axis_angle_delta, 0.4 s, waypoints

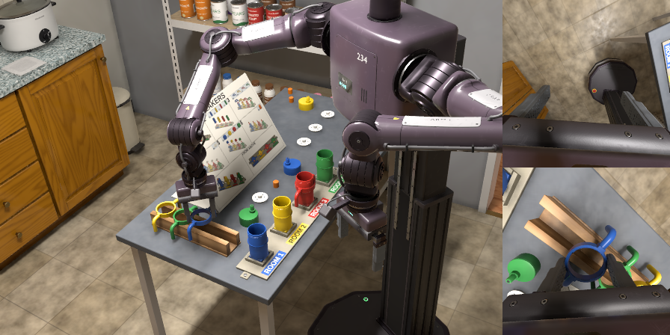R 508 -221 88, 0 0 -100, 96 -28 0, 61. L 342 312 298, 0 0 -100, 0 -100 0, 110. Base. Camera 915 1060 1183, -34 -74 -58, -88 46 -8

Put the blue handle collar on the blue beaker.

right position: -1.1 1.8 7.2; rotation: 0.00 -0.01 1.00 26.5; gripper: 5.5
left position: -0.1 0.0 0.0
base: 0.0 0.0 0.0
